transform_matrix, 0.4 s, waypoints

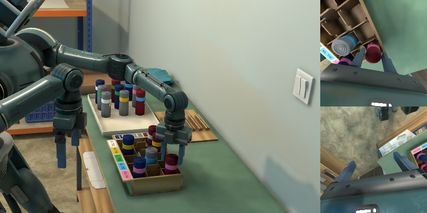R 329 -297 281, 0 0 -100, 0 100 0, 110. L 580 34 107, 1 0 -100, 96 -28 1, 49. Base. Camera 669 -1400 921, -9 91 -40, 99 12 6
right matrix: -1.000 0.000 0.000 0.329 0.000 1.000 0.001 -0.297 0.000 0.001 -1.000 0.281; gripper: 0.110
left matrix: 0.283 0.959 0.008 0.580 0.959 -0.283 0.000 0.034 0.003 0.008 -1.000 0.107; gripper: 0.049
base: 0.000 0.000 0.000

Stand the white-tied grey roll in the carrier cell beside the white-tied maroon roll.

left matrix: 0.282 0.959 0.007 0.580 0.960 -0.282 -0.001 0.034 0.001 0.007 -1.000 0.117; gripper: 0.054
